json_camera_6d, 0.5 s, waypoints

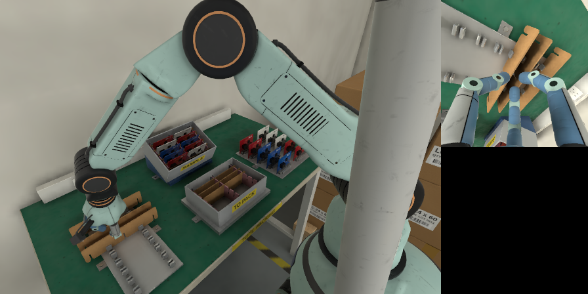R -302 217 657, -21 68 70, -66 -63 41, 18, tips 0 -17 147, 14 8 146, -15 9 146. Base. Camera 627, -1 -84 -54
{"arm": {"position": [-0.302, 0.217, 0.657], "rotation": [-0.722, 0.375, -0.582, -0.660, -0.627, 0.415], "gripper": 0.018, "thumb": [0.000, -0.017, 0.147], "index": [0.014, 0.008, 0.146], "middle": [-0.015, 0.009, 0.146]}, "base": [0.000, 0.000, 0.000]}

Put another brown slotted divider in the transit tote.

{"arm": {"position": [-0.312, 0.223, 0.665], "rotation": [-0.716, 0.388, -0.580, -0.698, -0.415, 0.584], "gripper": 0.019, "thumb": [0.000, -0.018, 0.147], "index": [0.014, 0.009, 0.146], "middle": [-0.015, 0.009, 0.146]}, "base": [0.000, 0.000, 0.000]}
